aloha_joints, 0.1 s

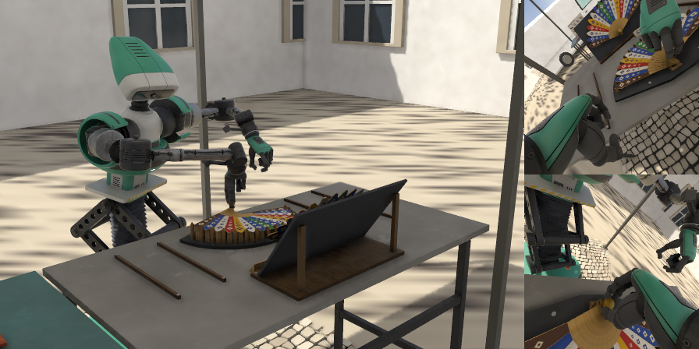R joints 104 36 -99 87 130 -75 -79, 469 -52 82, 0 0 -100, -56 83 0, 14, tips 16 31 124, 24 59 125, 6 60 125, -9 40 60, -21 40 54. L joints 90 79 -77 132 72 -62 33, 456 202 120, 0 0 -100, -91 41 0, 17, tips 17 -24 107, 17 -69 108, 7 -43 74, -10 -40 66, -21 -39 60. Torso joints 204. Base. Camera 1425 -1797 757, -41 87 -28, 90 43 -1
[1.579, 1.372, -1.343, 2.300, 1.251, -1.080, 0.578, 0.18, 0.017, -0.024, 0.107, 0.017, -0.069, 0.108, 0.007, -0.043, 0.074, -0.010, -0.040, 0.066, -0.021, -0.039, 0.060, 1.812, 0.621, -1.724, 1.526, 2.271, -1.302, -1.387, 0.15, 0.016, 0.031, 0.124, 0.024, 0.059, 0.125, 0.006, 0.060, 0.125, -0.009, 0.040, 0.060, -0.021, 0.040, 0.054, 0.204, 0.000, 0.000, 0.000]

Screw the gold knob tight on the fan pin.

[1.579, 1.372, -1.343, 2.300, 1.250, -1.080, 0.578, 0.18, 0.017, -0.024, 0.107, 0.017, -0.070, 0.108, 0.007, -0.043, 0.074, -0.010, -0.040, 0.066, -0.021, -0.039, 0.060, 1.840, 0.737, -1.750, 1.693, 2.185, -1.074, -1.051, 0.00, 0.016, 0.040, 0.122, 0.023, 0.055, 0.124, 0.006, 0.055, 0.123, -0.010, 0.041, 0.057, -0.021, 0.040, 0.053, 0.204, 0.000, 0.000, 0.000]
